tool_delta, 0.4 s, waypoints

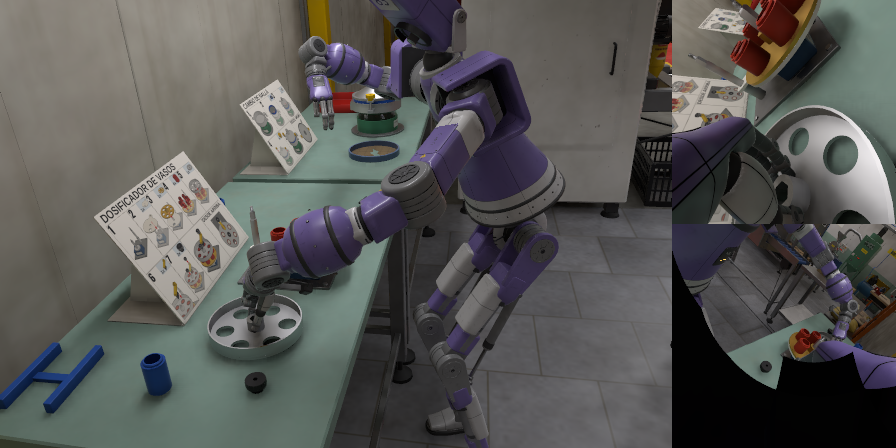R -62 449 1648, 0 100 0, 12 0 -99, 51, tips 15 14 124, 24 80 126, 6 80 125, -10 40 66. L -224 683 981, -34 94 -3, 10 0 -99, 26, tips 16 -25 124, 24 -66 125, 6 -66 126, -10 -40 62. Base. Camera 713, -3 43 90, 100 8 0

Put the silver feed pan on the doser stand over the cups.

R501500500500500500499t499500500i500501500m500501500r500500500 L475493421501499503485t502469488i498515495m500516493r500499495 B500500500
